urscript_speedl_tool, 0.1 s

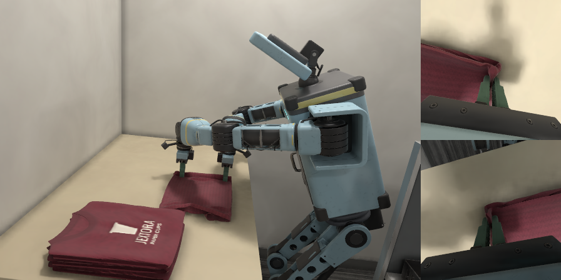R 117 591 1278, -1 100 0, -7 0 -100, 7. L -76 591 1287, 0 100 1, 6 -1 100, 7. Base. Camera 617, 3 31 95, 100 -9 0

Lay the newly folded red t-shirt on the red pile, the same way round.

speedl(in_tool([-0.001, 0.012, -0.083, 0.12, 0.01, -0.06]), a=5) # right
rq_move(246) # right
speedl(in_tool([-0.003, -0.018, -0.079, -0.16, 0.02, -0.05]), a=5) # left
rq_move(242) # left
set_base([0.000, 0.000, 0.00])
